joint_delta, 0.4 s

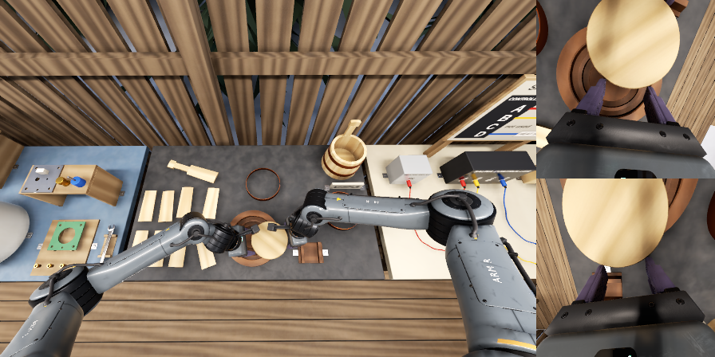R joints 64 27 -109 98 -55 -23 -125, 347 -81 888, -2 13 -99, 99 16 0, 67. L joints 25 37 -66 103 -54 -36 -138, 322 71 884, 5 -35 -93, -99 -16 1, 67. Torso joints 684. Base. Head 0 66. Camera 219 0 1714, 41 0 -91, 0 -100 0

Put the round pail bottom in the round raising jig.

R476455528488488467620499 L542526501461465594402499 B500500500
